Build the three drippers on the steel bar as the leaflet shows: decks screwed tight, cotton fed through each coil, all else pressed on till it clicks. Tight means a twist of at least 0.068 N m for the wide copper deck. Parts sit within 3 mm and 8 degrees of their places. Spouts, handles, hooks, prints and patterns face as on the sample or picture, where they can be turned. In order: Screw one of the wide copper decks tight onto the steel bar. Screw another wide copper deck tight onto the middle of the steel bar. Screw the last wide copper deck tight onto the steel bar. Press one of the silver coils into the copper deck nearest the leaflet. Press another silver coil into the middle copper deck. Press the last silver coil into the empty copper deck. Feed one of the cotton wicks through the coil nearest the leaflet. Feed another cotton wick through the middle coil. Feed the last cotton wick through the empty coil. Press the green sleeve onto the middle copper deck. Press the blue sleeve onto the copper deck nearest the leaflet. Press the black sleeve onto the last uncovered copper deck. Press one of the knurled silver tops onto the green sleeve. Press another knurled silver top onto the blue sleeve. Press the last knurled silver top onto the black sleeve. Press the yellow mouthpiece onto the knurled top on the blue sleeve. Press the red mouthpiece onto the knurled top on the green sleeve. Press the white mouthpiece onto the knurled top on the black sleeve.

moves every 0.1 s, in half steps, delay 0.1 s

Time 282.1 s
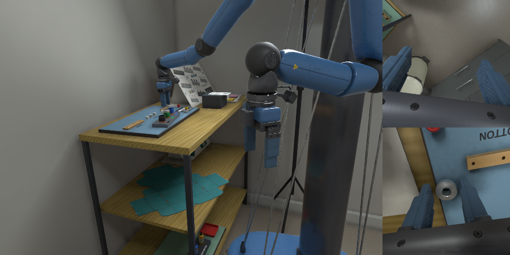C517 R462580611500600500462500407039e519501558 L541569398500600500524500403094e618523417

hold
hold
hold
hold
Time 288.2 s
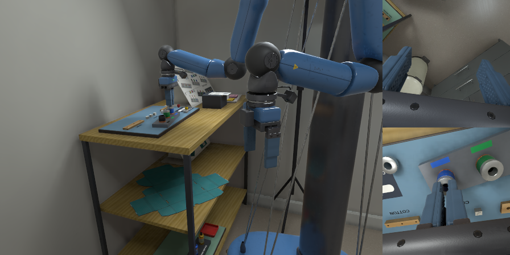C517 R474567553500600500463500407009e546524523 L541569398500600500524500403094e618523417

R500512500
R500518500
R502522500
R502532498
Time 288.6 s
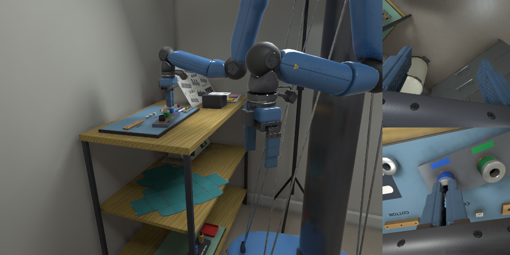C517 R474568553499600500463500407009e546524523 L542569397500600500524500403094e618523417

R502536498
R502542498
hold
R502544498
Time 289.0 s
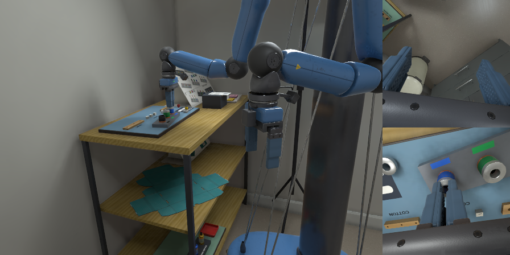C517 R474568553498600501462500407009e546524523 L542569397500600500524500403094e618523417

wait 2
R502526500
R500508500
R500494500
R500482500
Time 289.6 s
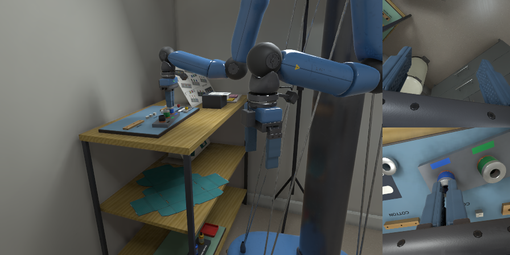C517 R474568553500600500463500407009e546525523 L541569398500600500524500403094e618523417

R502480498
R504486498
hold
hold
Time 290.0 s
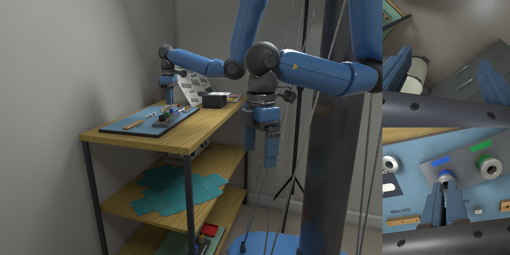C517 R474565553500600500463500407009e546524523 L541568398500600500524500403094e618523417

hold
R498502500
hold
hold
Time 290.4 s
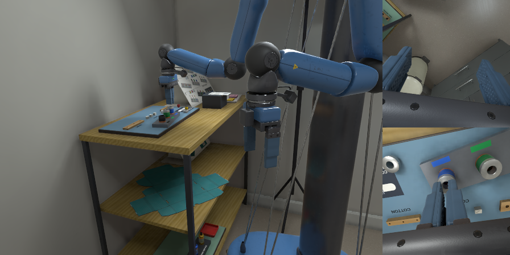C517 R474565553500600500463500407009e546524523 L541569398500600500524500403094e618523417

hold
hold
R500502500
hold
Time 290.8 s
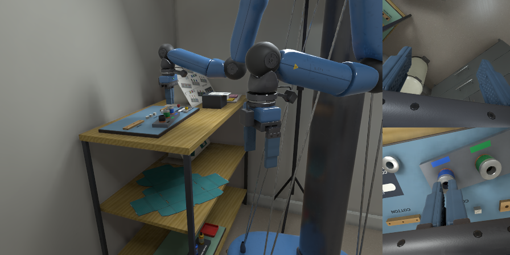C517 R474565553500600500463500407009e546524523 L541569398500600500524500403094e618523417

hold
R508494508500500500531
R519492519
R536502536
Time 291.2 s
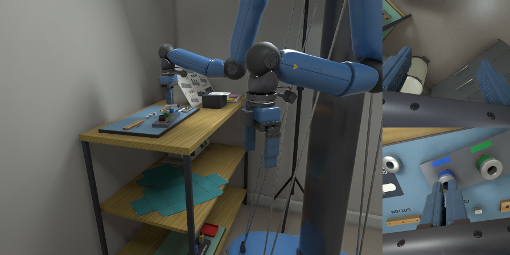C517 R475565555500600500463500407009e547524523 L541569398500600500524500403094e618523417

R551514551
R555524557
R551528553
R542530540
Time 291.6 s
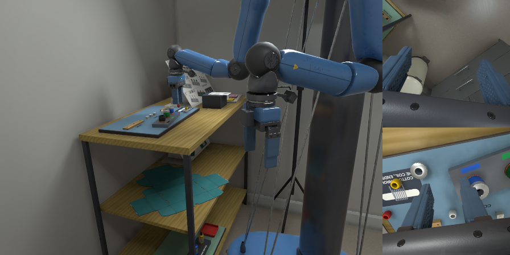C517 R486568565500600500463500407040e552525524 L541569398500600500524500403094e618523417

R529530528
R515524515
R506514506
R500508502
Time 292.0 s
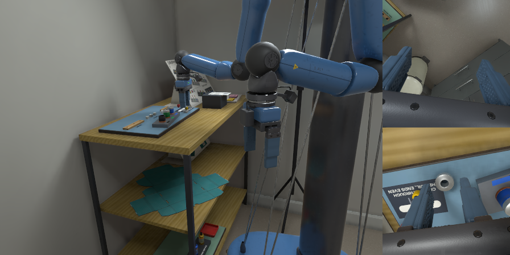C517 R491574571500600500463500407040e554526523 L541569398500600500524500403094e618523417

hold
hold
R500500500
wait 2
R500510500
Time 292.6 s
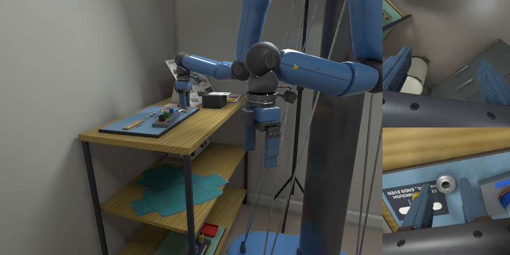C517 R491575571500600500463500407040e554526523 L541569398500600500524500403094e618523417

R502522500
R502522500
R500514500
R500508500
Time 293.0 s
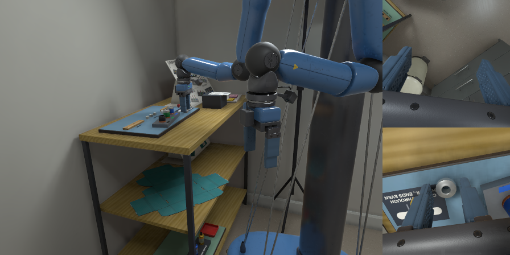C517 R491579571500600500463500407040e555526523 L541569398500600500524500403094e618523417

R500506500
hold
hold
R500498500500502502460
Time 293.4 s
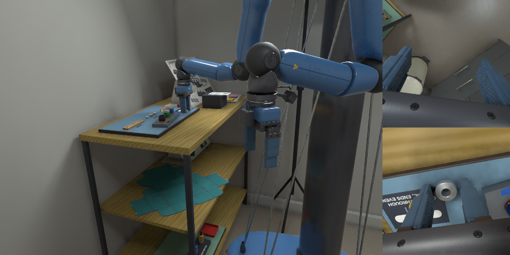C517 R491580571500600500463500407040e555526523 L541569398500600500524500403094e618523417

hold
R500500500500500500500
hold
hold
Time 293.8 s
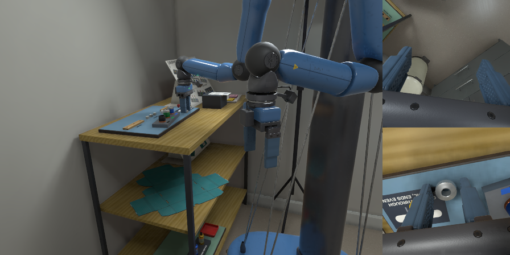C517 R491580571500600500462500407031e555526523 L541569398500600500524500403094e618523417

hold
hold
hold
R500492500
R500484500
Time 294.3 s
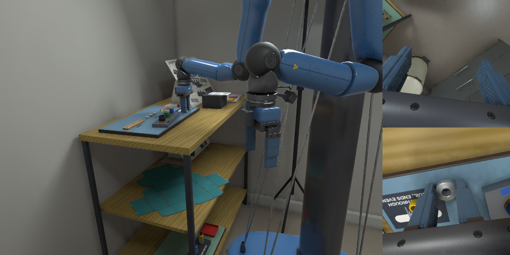C517 R491579571500600500462500407029e555526523 L541569398500600500524500403094e618523417

R498466496
R495450488
R484446467
R475454447
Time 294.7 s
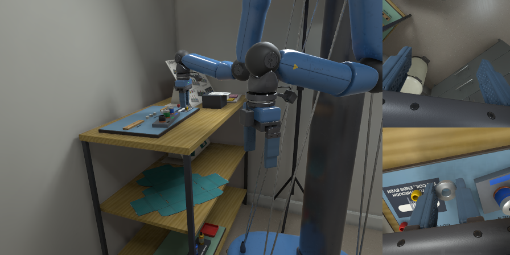C517 R489570568499600500462500408029e554526523 L541569398500600500524500403094e618523417

R466470430
R460482418
R456488414
R457490412
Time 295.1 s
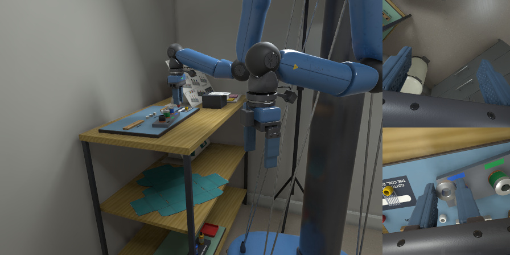C517 R481565550500600501462500407029e553526520 L541569398500600500524500403094e618523417

R457488412
R457488412
R458492416
R462498424
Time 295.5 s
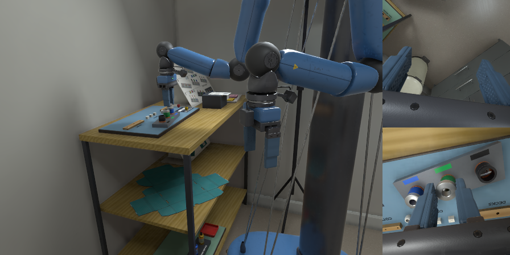C517 R472563531500600500462500407029e548525518 L541569398500600500524500403094e618523417

R469508438
R478518455
R489520475
R496516492
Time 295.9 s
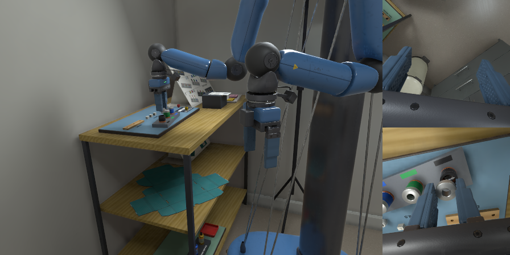C517 R467565521500600500462500407029e545525516 L541569398500600500524500403094e618523417

R500508500
R500504502
R500502500
hold
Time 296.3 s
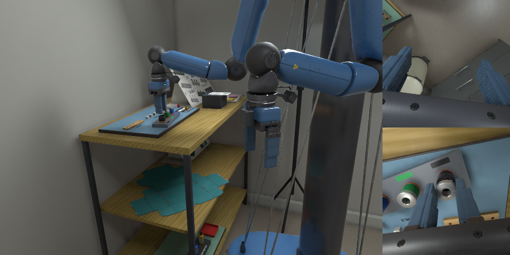C517 R467567521500600500462500407029e545525516 L541569398500600500524500403094e618523417

hold
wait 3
R502498502
hold
hold
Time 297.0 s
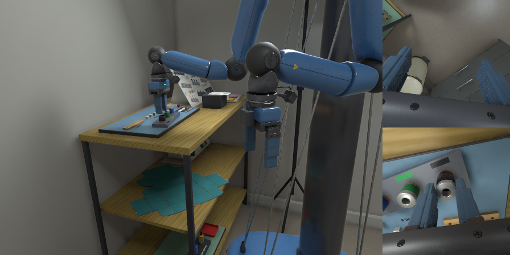C517 R467567521500600500462500407029e546525516 L541569398500600500524500403094e618523417

hold
R500506500
R500510500
R500510500
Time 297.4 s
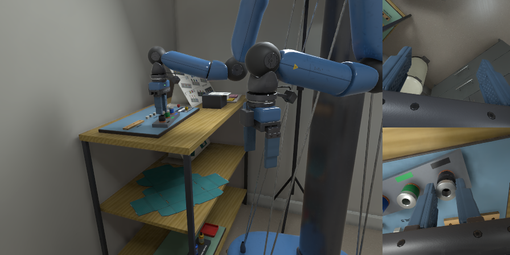C517 R467568521500600500462500407029e546525516 L541569398500600500524500403094e618523417

R500506500
R500506500
R500508500
hold
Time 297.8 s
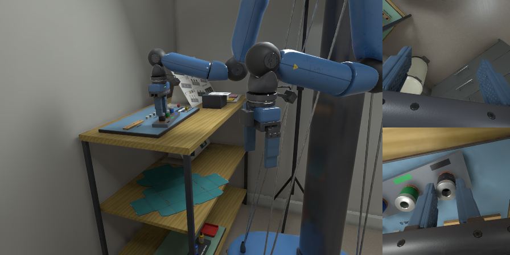C517 R467570521500600500462500407029e546525516 L541569398500600500524500403094e618523417

hold
hold
hold
R500502500500500500510
R500502500500500500508
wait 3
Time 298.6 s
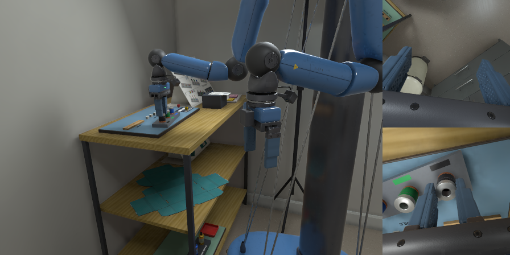C517 R467570521500600500462500407037e546525516 L541569398500600500524500403094e618523417

hold
R500494500
R500484500
R500482500
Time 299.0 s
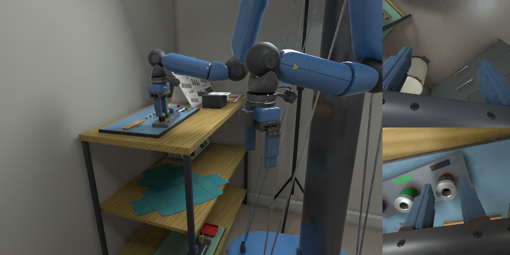C517 R467570521500600500462500407037e546525516 L541569398500600500524500403094e618523417

R500486500
R500490500
R500494500
hold
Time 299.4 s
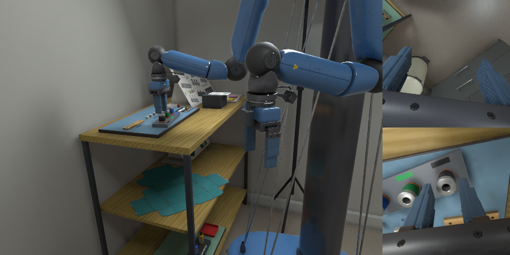C517 R467567521500600500462500407037e545525516 L541569398500600500524500403094e618523417

hold
R500500500500500500473
hold
hold
hold
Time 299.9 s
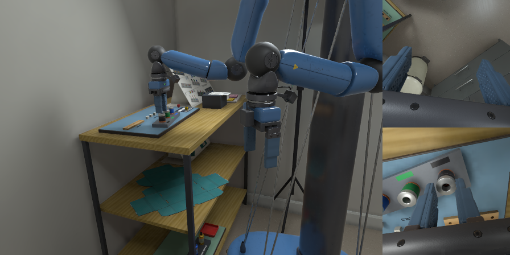C517 R467567521500600500462500407014e545525516 L541569398500600500524500403094e618523417

hold
hold
R500502500
R500506500
R500512500
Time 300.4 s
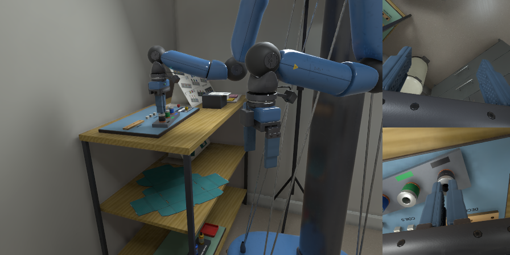C517 R467567521500600500462500407009e545525516 L541569398500600500524500403094e618523417

R502518500
R502522500
R504532500
R504536500
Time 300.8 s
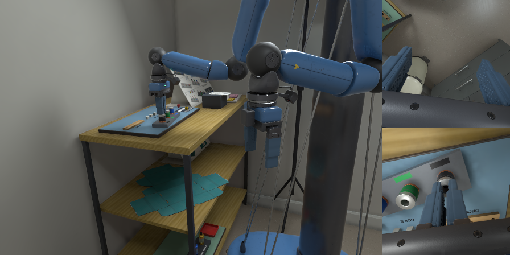C517 R467568521498600500462499407009e546525516 L542569397500600500524500403094e618523417

R504540500
R504542500
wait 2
R502524500
R502508502
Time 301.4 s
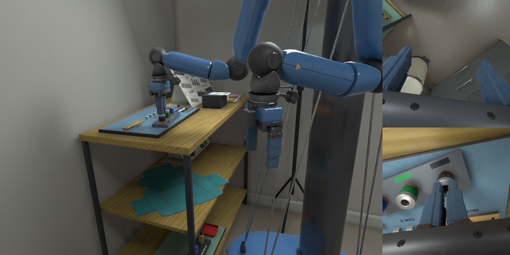C517 R467568520498600500462500407009e546525516 L542569397500600500524500403094e618523417

R500494500
R500482500
R502480500
R504488500
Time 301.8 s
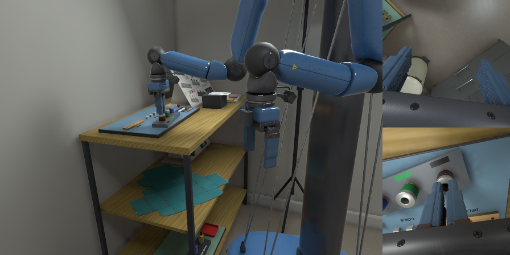C517 R467566521500600500462500407009e545525516 L541569398500600500524500403094e618523417

hold
R500498500
hold
hold
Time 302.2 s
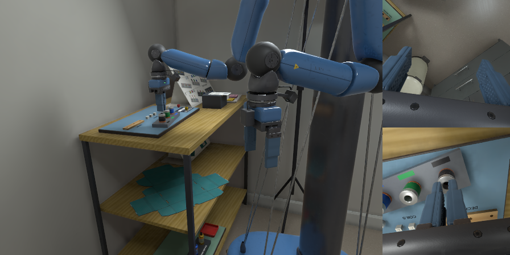C517 R467565521500600500462500407009e545525516 L541568398500600500524500403094e618523417

hold
hold
R507494514500500500518
R514490533
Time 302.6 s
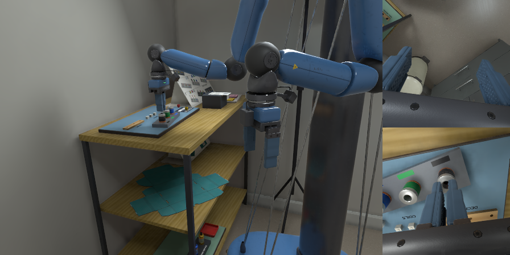C517 R467565521500600500462500407009e545525516 L541569398500600500524500403094e618523417

R523494559
R534502584
R539506598
R541510600
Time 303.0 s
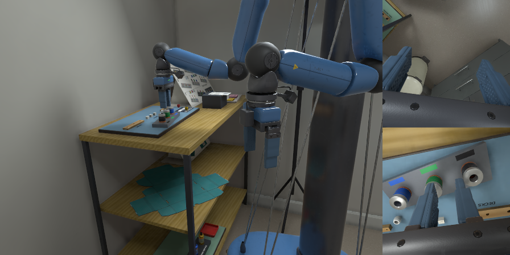C517 R472564533500600500462499407027e548525518 L541569398500600500524500403094e618523417

R541510598
R541508598
R541508600
R539510598
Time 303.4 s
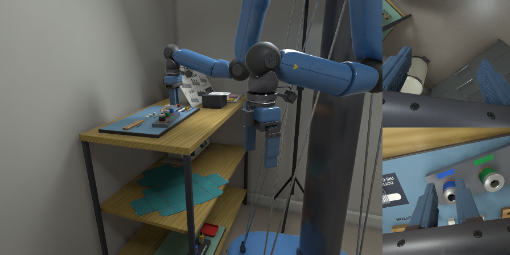C517 R482566558499600499462499407027e551525523 L541569398500600500524500403094e618523417

R539510596
R537512592
R530518576
R521524555
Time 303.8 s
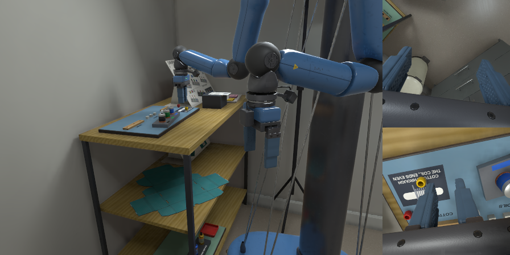C517 R490569578499600499462499408027e550524528 L541569398500600500524500403094e618523417

R512524531
R503516512
R500510504
hold
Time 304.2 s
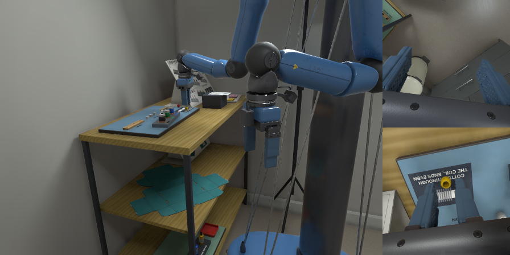C517 R492574584500600499462499407027e550524530 L541569398500600500524500403094e618523417

hold
R500500500
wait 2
R500514500
R500526500
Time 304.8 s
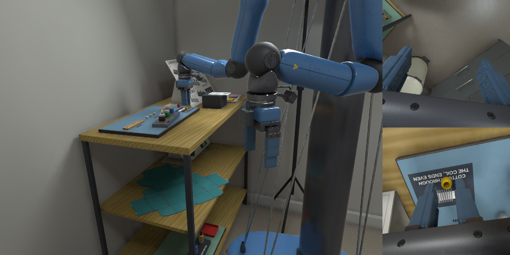C517 R492574584500600500462500407027e550524530 L541569398500600500524500403094e618523417

R500524498
R500516500
R500512500
hold
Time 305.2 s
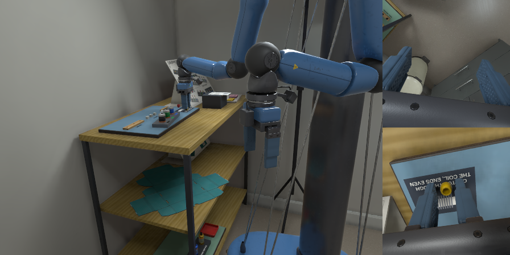C517 R492579584500600500462500407027e550524529 L541569398500600500524500403094e618523417

hold
R500500500500500500473
hold
hold
hold
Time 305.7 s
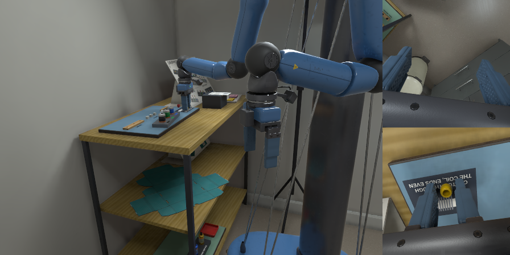C517 R492580584500600500462500407017e550524529 L541569398500600500524500403094e618523417

hold
hold
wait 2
R500492500
R498484496
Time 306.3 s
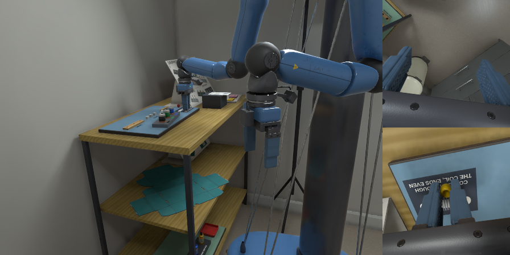C517 R492579584500600500462500407016e550524530 L541569398500600500524500403094e618523417

R487472477
R474462455
R463458436
R454462424
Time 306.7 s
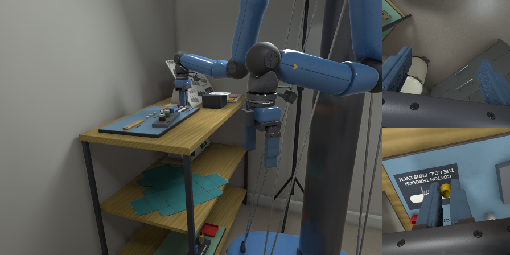C517 R487572575500600500462500407016e550525527 L541569398500600500524500403094e618523417

R450464419
R452468421
R461476434
R469484448
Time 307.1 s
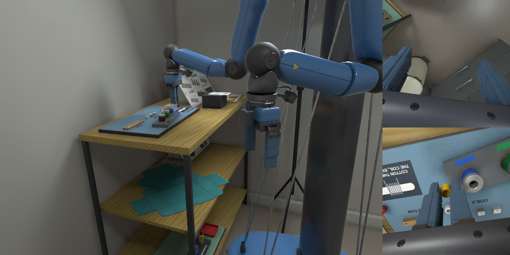C517 R477565559500600500462500407016e547524524 L541569398500600500524500403094e618523417

R480492467
R489500483
R494504492
hold
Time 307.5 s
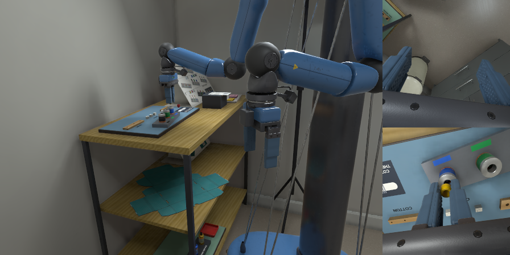C517 R474564553500600500462500407016e546524523 L541569398500600500524500403094e618523417

hold
R500500500
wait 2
R500504500
R500508500
R502510500
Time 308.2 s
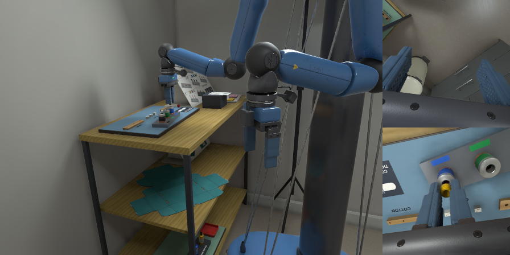C517 R474565553500600500462500407016e546524523 L541569398500600500524500403094e618523417

R502508500
R500506500
R500508500
R500514498502502500500
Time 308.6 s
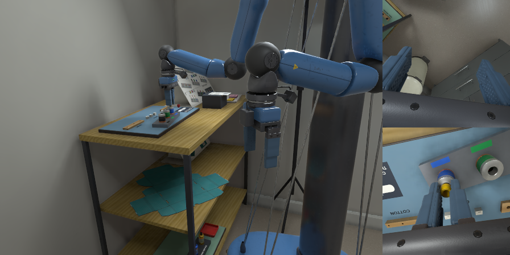C517 R474567553500600500462500407016e546524523 L541569398500600500524500403094e618523417

R502518498500504500500
R502516500500504500500
R502516500
hold
